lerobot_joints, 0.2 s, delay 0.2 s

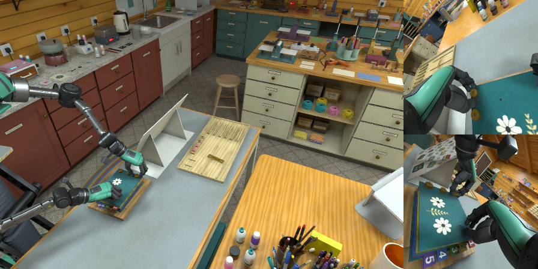R joints 28 14 -49 85 23 -31 5, 517 75 81, 32 28 -91, 66 62 42, 3, tips 15 38 124, 23 56 126, 6 56 126, -10 40 66, -21 39 60. L joints 56 47 -75 88 34 -55 60, 560 219 79, 0 1 -100, -99 -11 0, 19, tips 17 -28 124, 24 -62 125, 6 -62 124, -10 -43 56, -22 -42 51. Torso joints 351. Base. Camera 988 -568 977, -12 78 -61, 99 17 1
{"right_j1.pos": 27.6, "right_j2.pos": 14.3, "right_j3.pos": -49.4, "right_j4.pos": 85.4, "right_j5.pos": 22.6, "right_j6.pos": -31.0, "right_j7.pos": 5.4, "right_grip.pos": 3, "right_thumb_x.pos": 15.3, "right_thumb_y.pos": 38.2, "right_thumb_z.pos": 123.7, "right_index_x.pos": 23.4, "right_index_y.pos": 55.8, "right_index_z.pos": 125.5, "right_middle_x.pos": 6.2, "right_middle_y.pos": 56.2, "right_middle_z.pos": 125.6, "right_ring_x.pos": -9.9, "right_ring_y.pos": 40.3, "right_ring_z.pos": 66.1, "right_little_x.pos": -21.2, "right_little_y.pos": 39.2, "right_little_z.pos": 59.9, "left_j1.pos": 56.1, "left_j2.pos": 47.1, "left_j3.pos": -75.3, "left_j4.pos": 88.3, "left_j5.pos": 34.1, "left_j6.pos": -55.0, "left_j7.pos": 60.5, "left_grip.pos": 20, "left_thumb_x.pos": 16.7, "left_thumb_y.pos": -27.8, "left_thumb_z.pos": 124.5, "left_index_x.pos": 24.1, "left_index_y.pos": -61.8, "left_index_z.pos": 125.1, "left_middle_x.pos": 6.3, "left_middle_y.pos": -61.7, "left_middle_z.pos": 123.8, "left_ring_x.pos": -10.4, "left_ring_y.pos": -43.0, "left_ring_z.pos": 55.9, "left_little_x.pos": -21.7, "left_little_y.pos": -41.7, "left_little_z.pos": 51.2, "t1.pos": 351.5, "forward.pos": 0.0, "left.pos": 0.0, "turn_left.pos": 0.0}

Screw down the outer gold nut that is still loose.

{"right_j1.pos": 27.5, "right_j2.pos": 14.1, "right_j3.pos": -49.8, "right_j4.pos": 84.2, "right_j5.pos": 22.6, "right_j6.pos": -30.4, "right_j7.pos": 5.1, "right_grip.pos": 17, "right_thumb_x.pos": 14.2, "right_thumb_y.pos": 24.7, "right_thumb_z.pos": 126.6, "right_index_x.pos": 23.4, "right_index_y.pos": 55.1, "right_index_z.pos": 125.5, "right_middle_x.pos": 6.2, "right_middle_y.pos": 55.5, "right_middle_z.pos": 125.5, "right_ring_x.pos": -10.0, "right_ring_y.pos": 40.6, "right_ring_z.pos": 65.7, "right_little_x.pos": -21.3, "right_little_y.pos": 39.3, "right_little_z.pos": 59.5, "left_j1.pos": 55.2, "left_j2.pos": 29.9, "left_j3.pos": -69.2, "left_j4.pos": 75.6, "left_j5.pos": 23.2, "left_j6.pos": -90.1, "left_j7.pos": 101.7, "left_grip.pos": 14, "left_thumb_x.pos": 14.8, "left_thumb_y.pos": -29.4, "left_thumb_z.pos": 124.4, "left_index_x.pos": 23.7, "left_index_y.pos": -55.7, "left_index_z.pos": 125.2, "left_middle_x.pos": 6.3, "left_middle_y.pos": -57.9, "left_middle_z.pos": 125.4, "left_ring_x.pos": -10.4, "left_ring_y.pos": -40.0, "left_ring_z.pos": 65.9, "left_little_x.pos": -20.7, "left_little_y.pos": -38.7, "left_little_z.pos": 59.2, "t1.pos": 352.0, "forward.pos": 0.0, "left.pos": 0.1, "turn_left.pos": 0.0}
